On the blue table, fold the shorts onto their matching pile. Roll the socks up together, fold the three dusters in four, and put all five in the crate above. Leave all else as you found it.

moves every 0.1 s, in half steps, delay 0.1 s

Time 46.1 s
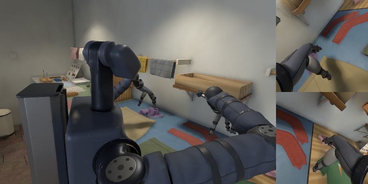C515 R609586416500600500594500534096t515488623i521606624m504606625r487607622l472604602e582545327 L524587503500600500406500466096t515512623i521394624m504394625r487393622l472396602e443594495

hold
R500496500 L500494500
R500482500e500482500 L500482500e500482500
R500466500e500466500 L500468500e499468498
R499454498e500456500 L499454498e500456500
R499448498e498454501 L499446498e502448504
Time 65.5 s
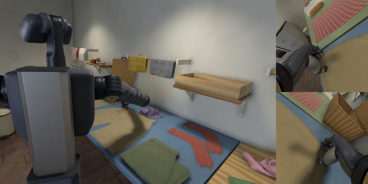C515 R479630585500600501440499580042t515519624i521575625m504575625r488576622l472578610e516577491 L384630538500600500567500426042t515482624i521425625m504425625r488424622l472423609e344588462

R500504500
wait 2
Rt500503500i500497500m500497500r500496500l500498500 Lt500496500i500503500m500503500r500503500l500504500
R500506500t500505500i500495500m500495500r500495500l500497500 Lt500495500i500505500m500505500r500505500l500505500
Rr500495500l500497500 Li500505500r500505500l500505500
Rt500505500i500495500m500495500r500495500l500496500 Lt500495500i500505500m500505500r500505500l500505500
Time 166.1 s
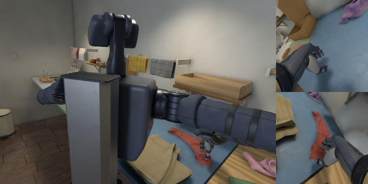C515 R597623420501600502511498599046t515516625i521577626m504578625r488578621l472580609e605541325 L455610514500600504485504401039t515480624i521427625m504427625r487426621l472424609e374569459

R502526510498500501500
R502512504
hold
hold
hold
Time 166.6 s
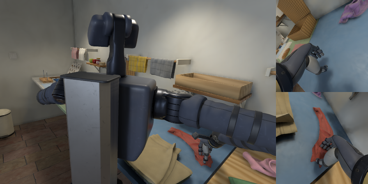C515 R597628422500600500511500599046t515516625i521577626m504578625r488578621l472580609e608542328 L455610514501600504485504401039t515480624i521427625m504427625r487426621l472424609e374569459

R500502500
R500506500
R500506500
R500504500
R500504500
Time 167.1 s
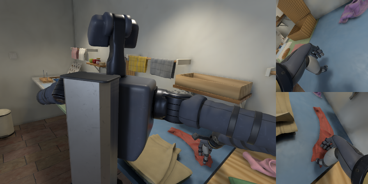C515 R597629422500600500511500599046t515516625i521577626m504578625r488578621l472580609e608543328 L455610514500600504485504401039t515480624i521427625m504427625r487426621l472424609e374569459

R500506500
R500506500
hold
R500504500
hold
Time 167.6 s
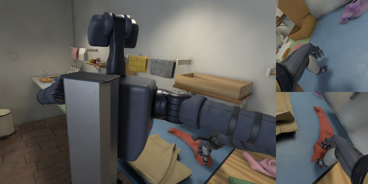C515 R597630422500600501511499599046t515516625i521577626m504577625r488578621l472580609e608543329 L455610514501600504485504401039t515480624i521427625m504427625r487426621l472424609e374569459

hold
hold
Rt500505500i500496500m500496501r500496500l500495500
Rt500506500i500495500m500495500r500495500l500494500
Ri500495500m500495500l500494500
R501504497t500505500i500495500m500495500r500495500l500494500
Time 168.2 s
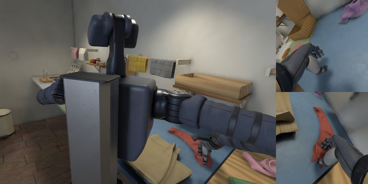C515 R597630422500600501511499599038t515520625i521574625m504574625r488574621l472575609e608543329 L455610514501600504485504401039t515480624i521427625m504427625r487426621l472424609e374569459

Rt500504500i500495500m500495500r500495500l501494500
Rt500504500i500495500m500495500l501495500
Rt500505500i500494500m500495500r500495500l500495500
Rt500505500i500494500m500495500r500496500l500495500
Rt500505500i500494500m500495500r500495500l500495500
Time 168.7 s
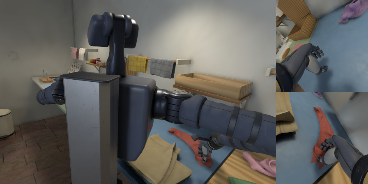C515 R597630422500600501511499599026t515526625i521567626m504567625r488567621l472567609e608543329 L454610514501600504485504401039t515480624i521427625m504427625r487426621l472424609e374569459

Rt500505500i500494500m500495500r500495500l500495500
Rt500505500i500494500m500495500r500496500l500495500
R501506497t500505500i500494500m500495500r500495500l500495500
Rt500506500i500493500m500495500r500495500l500495500
Rt499506499i500493499m500495500r500495500l500495500
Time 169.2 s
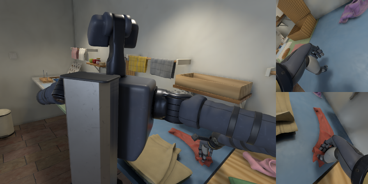C515 R597630422500600501511499599012t516533625i521560626m504560625r488561621l472560609e608543329 L454610514501600504485504401039t515480624i521427625m504427625r487426621l472424609e374569459

Rt499506499i500493499m500495500r500495500l500495500
Rt499506500i500493499m500495500r500495500l500495500
Rm500495500r500495500l500495500
Rt500506500i500498500m500495500r500495500l501495500
Rt500504498i500499499m500494499r500495500
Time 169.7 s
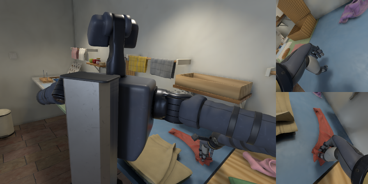C515 R597630423500600501511499599002t515537626i521553626m504554626r488553622l472552609e608543329 L454610514501600504485504401039t515480624i521427625m504427625r487426621l472424609e374569459

Rt500506498i500496499m500498499r500495500
Rt501519493i499489496m501495497l500499500
Rt503531487i498483493m501492496
Rt504539481i498479490m501490495
hold
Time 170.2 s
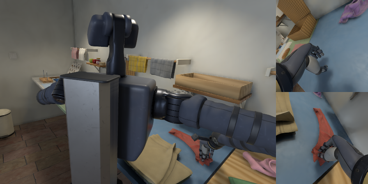C515 R597630422500600501511499599000t514538625i518553626m504553626r487547622l472549609e608543329 L454610514501600504485504401039t515480624i521427625m504427625r487426621l472424609e374569459

hold
hold
hold
hold
R501504497
hold
R501506497
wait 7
R502502499496500500500
R501498502491500499500
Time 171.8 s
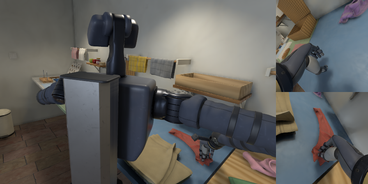C515 R597630422500600500511500599000t515539625i520553626m504553626r488547622l472549609e608543329 L454610514501600504485504401039t515480624i521427625m504427625r487426621l472424609e374569459

R500490504487500499500
R501484508482498499500
R500480511478498499500
R500480515473500498500
R501482519471500499500
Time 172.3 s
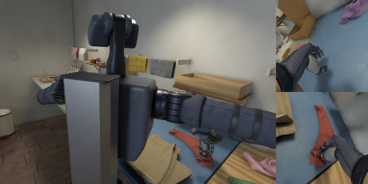C515 R597626424501599484510516598000t515539625i521553626m504553626r488547622l472549609e614542338 L455610514500600504485504401039t515480624i521427625m504427625r487426621l472424609e374569459

R502486521472498501500
R503492523472498501500
R502494525472498501500
R502498525471498499500
R502502525471500499500
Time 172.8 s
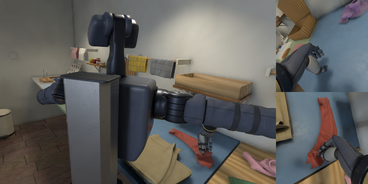C515 R598623429501591458509541591000t515539625i521553626m504553626r488547622l472549609e621544357 L455610514500600504485504401039t515480624i521427625m504427625r487426621l472424609e374569459

R502504525472500501500
R501506523473498503500
R501508523472498501500
R503510523474500500500
R502510521475500502500
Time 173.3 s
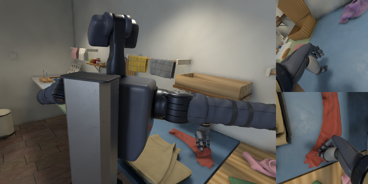C515 R598624434501577436508564576000t515539625i521553626m504553626r488547622l472549609e624546378 L455610514500600504485504401039t515480624i521427625m504427625r487426621l472424609e374569459

R501510517477498501500
R501510513480498500500e495500556
R502510510483500501500e495498545
R501506508489500500500e495504530
R500504504494500500500
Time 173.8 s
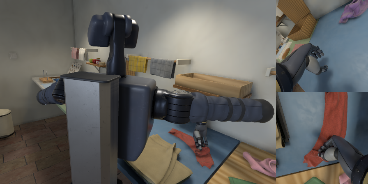C515 R599626438501563422507578562000t515539625i521553626m504552625r488547622l472549609e623547391 L455610514500600504485504401039t515480624i521427625m504427625r487426621l472424609e374569459

R501502502
R500502500498500501500
hold
hold
R501496502502500499500
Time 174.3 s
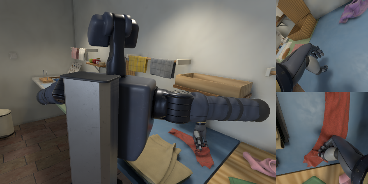C515 R599627438500561421506579561000t515539625i521553626m504552625r488547622l472549609e623547392 L455610514500600504485504401039t515480624i521427625m504427625r487426621l472424609e374569459

R500492504504500498500t503525488i499487494m501497497r499506501l499506501
R500488506506500500500t501503497i500504499m500509499r500513501l498513501
R501486508510500498500t500485499i500516499m500517500r499521500l499519500
R500482511513500499500t500482500i501517499m500516500r500517499l501518499
R501480513515502500500t499481500i501515499m500512500r501510499
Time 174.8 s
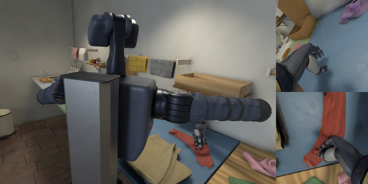C515 R599624440501566424507575565013t516534624i521562625m504564625r487563622l471564610e623546389 L455610514500600504485504401039t515480624i521427625m504427625r487426621l472424609e374569459

R502478510520502500500t499493500i500506500m500504500r501505500l501506499
R500478506523502499500i500501500
R500476496526502500500l500501500
R498476486526502500500i500499500
R498478475528502499500
